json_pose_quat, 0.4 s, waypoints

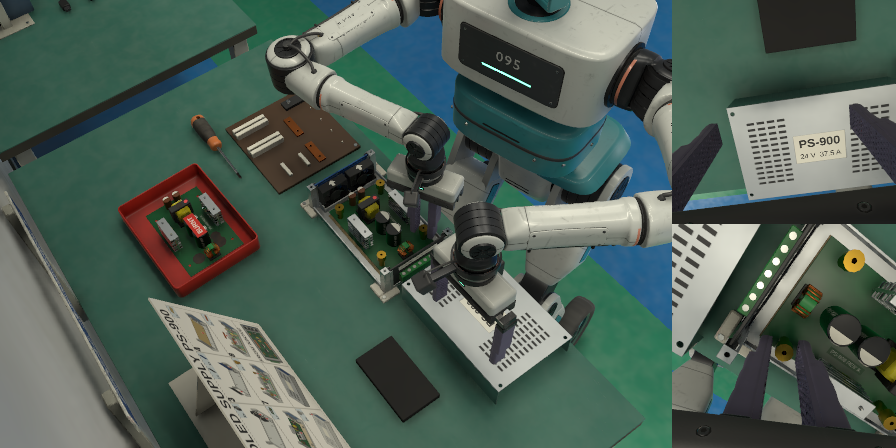R 347 -23 51, 0 0 -100, 21 -98 0, 24. L 519 191 168, 0 0 -100, -25 -97 0, 128. Base. Camera 1035 475 1267, -40 -43 -81, -65 75 -8
{"right": {"position": [0.347, -0.023, 0.051], "rotation": [0.001, 0.994, 0.105, 0.002], "gripper": 0.024}, "left": {"position": [0.519, 0.191, 0.168], "rotation": [0.000, -0.992, 0.126, 0.002], "gripper": 0.128}, "base": [0.000, 0.000, 0.000]}

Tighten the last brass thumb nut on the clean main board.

{"right": {"position": [0.348, -0.024, 0.051], "rotation": [-0.001, 0.831, 0.556, 0.002]}}
